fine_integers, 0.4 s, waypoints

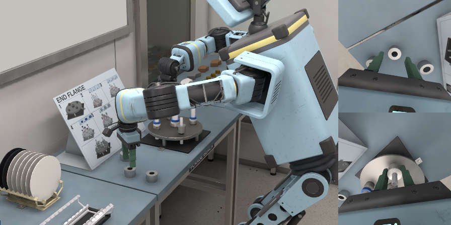R 504 -58 82, 0 1 -100, -44 -90 0, 34. L 453 365 63, 0 0 -100, 78 -62 0, 59. Base. Camera -411 1769 908, 42 -83 -37, -90 -45 -1
50416,-5811,8192,-30535,7144,53,3406,45321,36533,6343,28266,13684,-59,5859,0,0,0

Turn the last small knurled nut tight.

50413,-5717,8182,-24864,19125,195,2505,45316,36539,6333,28266,13684,-61,5859,16,-8,1
